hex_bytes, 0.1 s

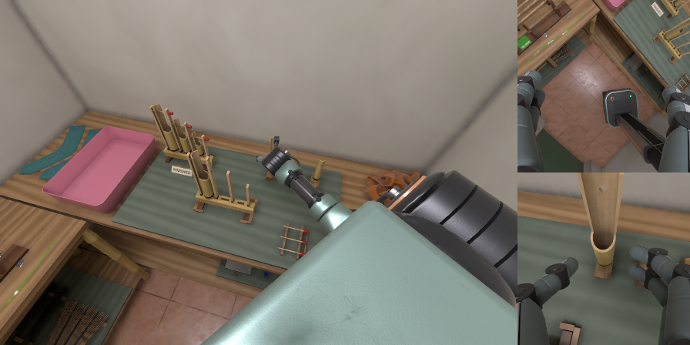R 61 697 622, 3 72 70, 100 0 -3, 55, tips 0 -37 145, 12 36 147, -12 35 147. L -519 157 -55, -9 90 42, 87 -14 47, 126, tips 0 75 145, 12 -74 147, -12 -74 147. Base. Head -38 52. Camera 877, 0 78 62, 100 0 0

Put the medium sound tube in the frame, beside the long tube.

7FD8028308008008009BF80084380D8007AF8008007B8800800800800800800800000800800800800800800800800800800800800800800
